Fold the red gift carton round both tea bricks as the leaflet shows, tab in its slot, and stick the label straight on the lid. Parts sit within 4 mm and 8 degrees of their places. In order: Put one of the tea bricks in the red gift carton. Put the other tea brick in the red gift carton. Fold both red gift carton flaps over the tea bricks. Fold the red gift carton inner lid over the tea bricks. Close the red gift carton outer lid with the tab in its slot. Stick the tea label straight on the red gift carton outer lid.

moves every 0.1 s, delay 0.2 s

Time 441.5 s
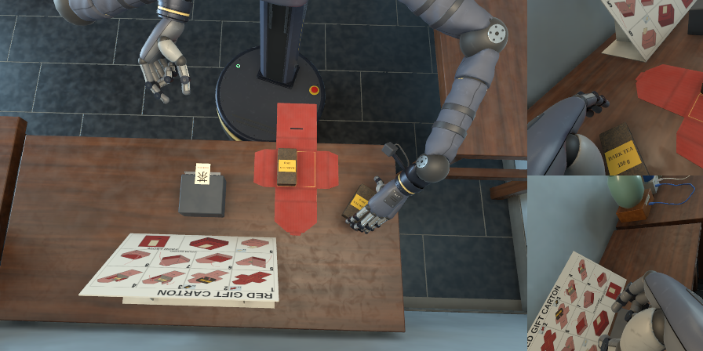C577 R459670328537546419409536479020t515522624i515571625m506544574r490540566l479539560e399680388 L572754288477596516556500583096t515527614i521380615m504379616r488379612l472382592e628686370

hold
hold
L500508500
L500516500
L500522500
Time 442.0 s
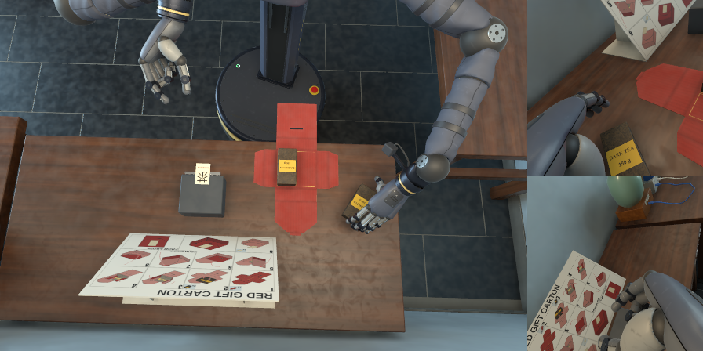C577 R459670328537546420409536479021t515522624i515572626m506544574r490540566l478539560e399680387 L573754288477596516556500583096t515527614i521380615m504379616r488379612l472382592e628686370

L501522500
L501520501
L500517501
L500510500
L500503500
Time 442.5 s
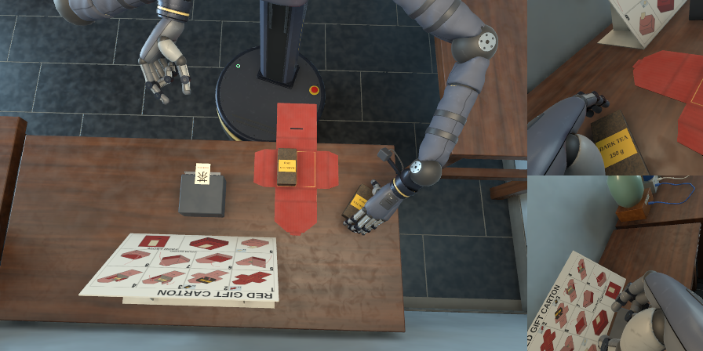C577 R459670328537546420409536479021t515522624i515572626m506544574r490540566l478539560e399680387 L573765288477596516556500583096t515527614i521380615m504379616r488379612l472382592e626692369

hold
hold
Lt500497502i500504503m500503503r500504503l500504504
Lt500488507i500512508m500511508r500512508l500512509
Li500512508m500512508r500512508l500512509
